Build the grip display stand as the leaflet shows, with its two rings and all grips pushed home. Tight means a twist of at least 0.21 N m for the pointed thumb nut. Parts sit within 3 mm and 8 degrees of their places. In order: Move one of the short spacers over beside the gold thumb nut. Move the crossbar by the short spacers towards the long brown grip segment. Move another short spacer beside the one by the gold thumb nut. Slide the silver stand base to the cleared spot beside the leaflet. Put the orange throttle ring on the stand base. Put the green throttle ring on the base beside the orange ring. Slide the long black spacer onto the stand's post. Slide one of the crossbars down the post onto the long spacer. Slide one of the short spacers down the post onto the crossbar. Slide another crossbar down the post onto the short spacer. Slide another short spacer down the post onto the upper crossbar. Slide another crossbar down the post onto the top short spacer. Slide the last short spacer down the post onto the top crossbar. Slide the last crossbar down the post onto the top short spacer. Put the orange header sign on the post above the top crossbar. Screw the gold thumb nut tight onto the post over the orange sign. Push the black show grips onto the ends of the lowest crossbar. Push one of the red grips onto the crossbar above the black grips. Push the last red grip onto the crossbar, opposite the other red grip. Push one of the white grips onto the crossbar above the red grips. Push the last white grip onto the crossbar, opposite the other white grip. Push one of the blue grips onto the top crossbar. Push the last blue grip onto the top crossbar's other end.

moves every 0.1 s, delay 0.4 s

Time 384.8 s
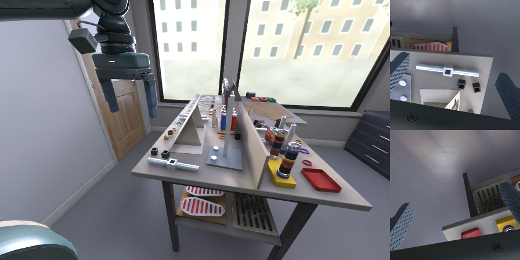C526 R603534257501600500406501534110e617501187 L462525327499600500406499533110e405486280 E519527

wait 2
L501501503501501499500
L503502507504502499500
L505503512506502498500
L507504516508504497500
L509505521511505496500
L511504525513506495500e496508507
L514503529516508495500e495509508
L516501532519510494500e495509507
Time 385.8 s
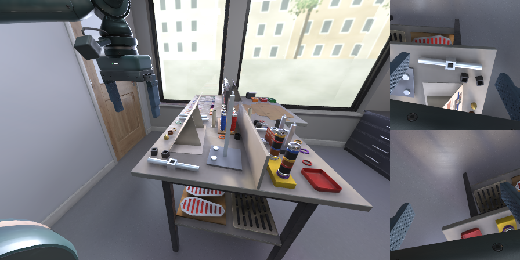C526 R603534257501600500406501534110e617501187 L463526331502600506407500536110e405486281 E519527

L519497533521512494500e494510507
L521493534523513493500e494511508
L524488535525515493500e493512508
L526483533527517493500e493514508
L527477530530519493500e492516508
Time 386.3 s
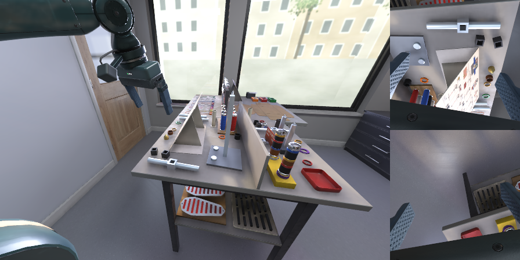C526 R603534257501600500406501534110e617501187 L471527346514593534413496549110e403490284 E519527

L527471525533520494500e490518508
L527466520536521495500e489519508
L524462513538522496500e488522507
L519460504541522498500e486525505
L513461496543520500500e485527503
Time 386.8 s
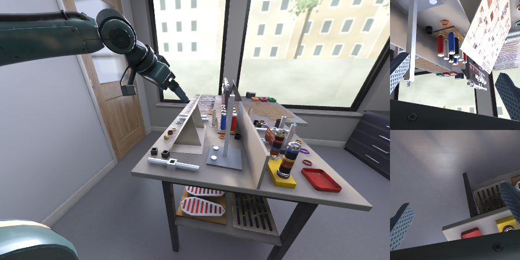C526 R603534257501600500406501534110e617501187 L485518364541564565430475567110e400497288 E519527

L506464489544518502500e485528502
L499470484544516504500e484530499
L494478478545514506500
L490486474545511508500
L488495470544509510500
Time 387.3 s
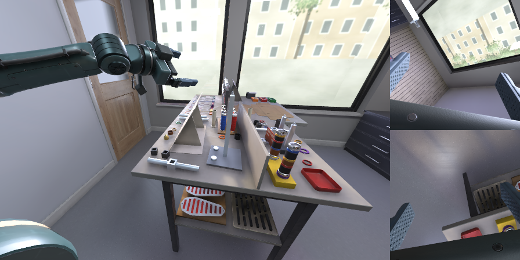C526 R603534257501600500406501534110e618501187 L495498367571508570455428553110e393509292 E519527

L487505468543507512500
L486515467543506513500e486530488
L487523468541506515500e488528488
L487532470538505517500e489522484
L487538471535505518500e490519483
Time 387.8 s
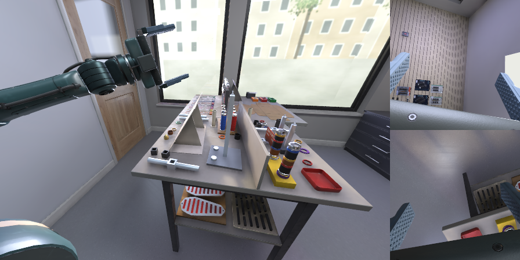C526 R603534257501600500406501534110e617501187 L491490354586472542476404486110e385524289 E519527

L486542473533505518500
L485547477530505519500
L485548480527505520500e493514483
Re500498500 L484548484524505520500e494510483
L482546487521505519500e494509483
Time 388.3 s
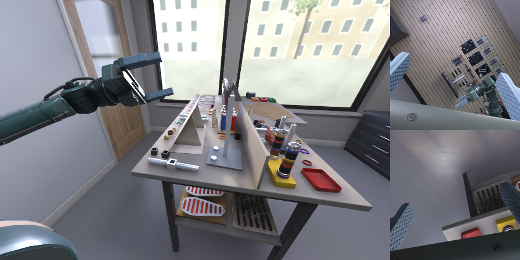C526 R603534257501600500406501534110e617501187 L483506337597481513497434425110e378538281 E519527

L481544489518505518500e495508484
L482539490515504517500e497507486
L482535492512504515500e497505487
L483530494510504513500
L486525496507503511500
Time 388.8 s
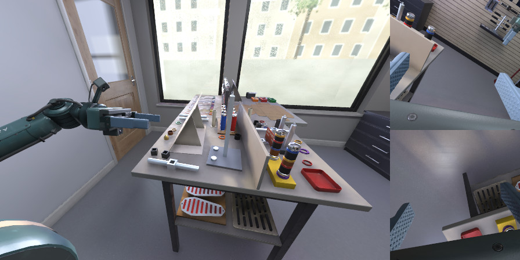C526 R603534257501600500406501534110e618500186 L474532327599514502506476403110e374546271 E519527

L489519496506502509500
L491513497504502507500
L495507499502501504500
L498503500
hold
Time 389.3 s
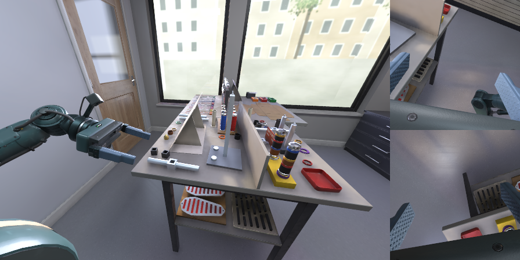C526 R603534257501600500406501534110e617500187 L465549323593538501502497400110e373549264 E519527

hold
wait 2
B500502499
B500504498
B500507496
B500509495
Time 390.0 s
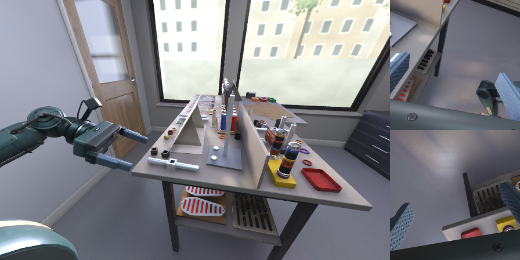C526 R603534257501600500406501534110e617500187 L463552323591542501501500400110e372550262 E519527

B500511493
B500513492
B500515491
B500517490
B500520489
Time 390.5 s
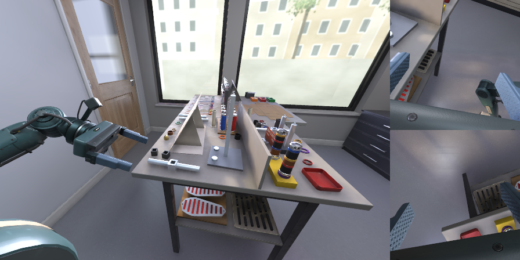C526 R603534257501600500406501534110e618500187 L463552323591542501501500400110e373550262 E519527

B500522488
B500523487
B500525485
B501527484
B501529484
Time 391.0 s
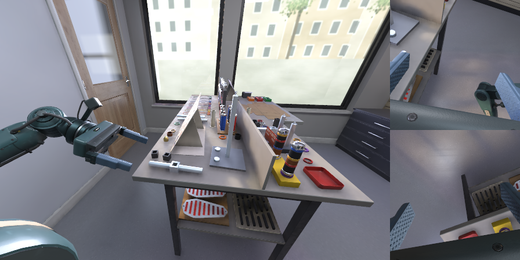C526 R603534257501600500406501534110e619500187 L463552323591542501501500400110e373550261 E519527

B500530483
B500531482
B500533481
B501534480
B501535479
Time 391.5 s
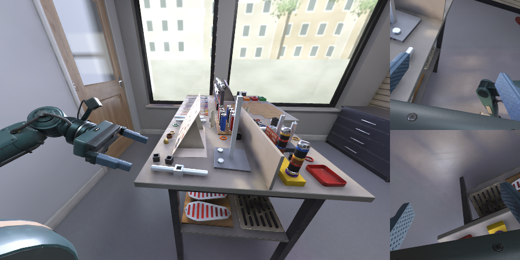C526 R603534257501600500406501534110e619500187 L463552323591542501501500400110e374550261 E519527

B501536479
B500538479
B500538478
B501539478
B501539477
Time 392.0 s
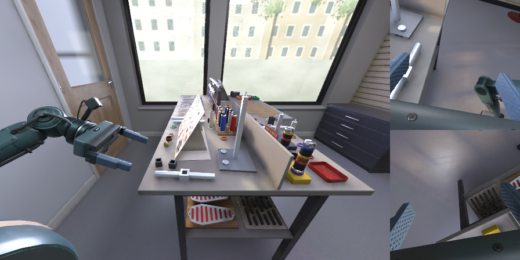C526 R603534257501600500406501534110e619500187 L463552323591542501501500400110e374550261 E519527

B501540477
B500540477
B500540477
B501539477
B501539477
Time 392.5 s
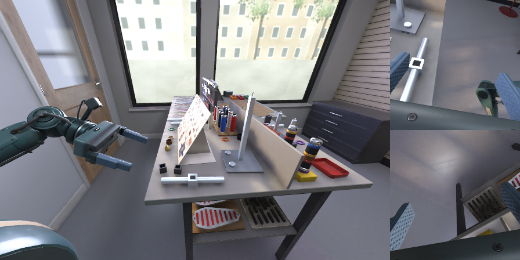C526 R603534257501600500406501534110e620500187 L463552323591542501501500400110e374550260 E519527

B501539477
B501539478
B500539478
B500538478
B501537478
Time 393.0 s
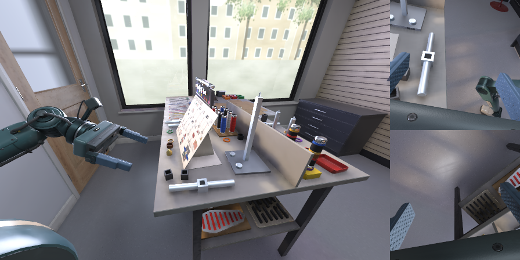C526 R603534257501600500406501534110e620500187 L463552323591542501501500400110e374550261 E519527

B501536479
B500535480
B500534481
B501533481
B501532482
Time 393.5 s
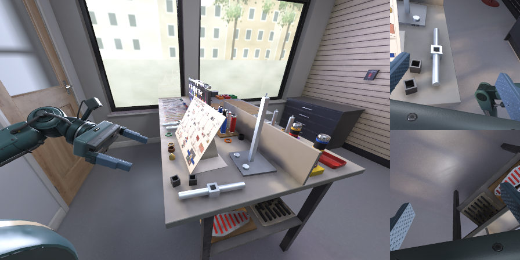C526 R603534257501600500406501534110e619500187 L463552323591542501501500400110e374550261 E519527

B500530483
B500528484
B500526484
B500525485
B500523487
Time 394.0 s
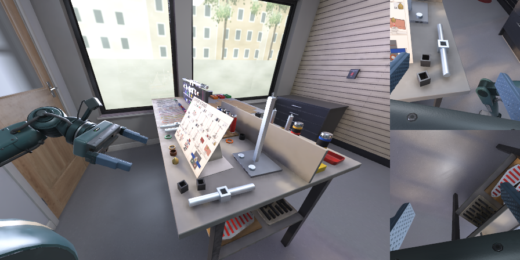C526 R603534257501600500406501534110e619500187 L463552323591542501501500400110e374550261 E519527

B500521488
B500519489
B500518490
B500515491
B500513492
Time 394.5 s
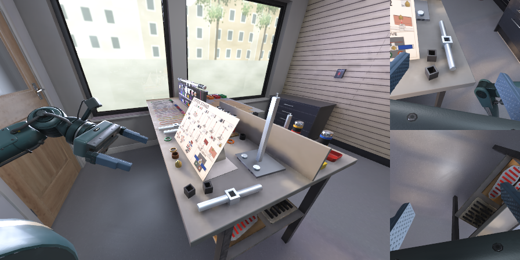C526 R603534257501600500406501534110e619500187 L463552323591542501501500400110e373550262 E519527

B500511494
B500509496
B500506497
B500503497
hold
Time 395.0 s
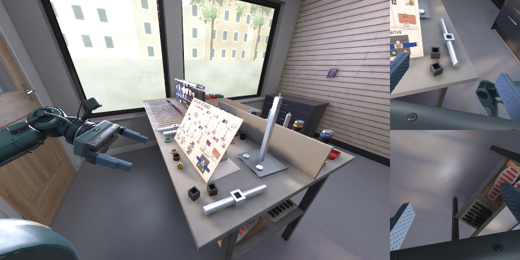C526 R603534257501600500406501534110e618500187 L463552323591542501501500400110e373550262 E519527

hold
hold
hold
Le501506502
Le502511503
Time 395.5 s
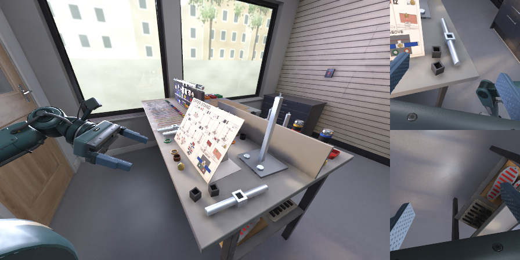C526 R603534257501600500406501534110e617500187 L463552323591542501501500400110e372550262 E519527

Le502512503
Le502511503
Le503512504
Le504513505
Le503513503
Le504513504
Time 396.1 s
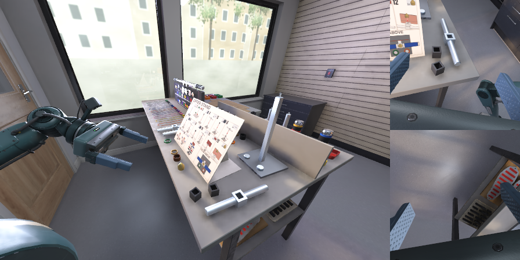C526 R603534257501600500406501534110e617500187 L463552323591542501501500400110e373553263 E519527

Le505515505
Le506516506
Le506516506
hold
hold
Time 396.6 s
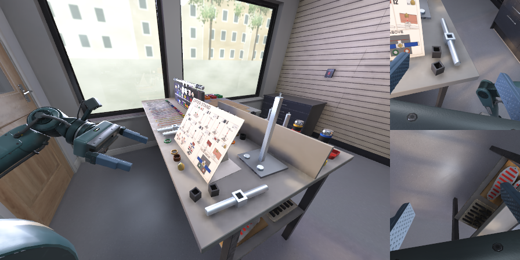C526 R603534257501600500406501534110e617500187 L463552323591542501501500400110e375561266 E519527

hold
L498506492500500500460
L496512481500500500460
L495520469501500500460
L496527462500500500460
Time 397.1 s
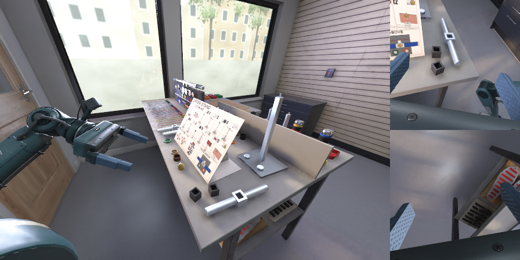C526 R603534257501600500406501534110e617500187 L463552323591542501501500400110e377566268 E519527

L507532465500500501460
L521535475500499502500
L535532494499496504500
L543525511499494506500
L544519521500493507500
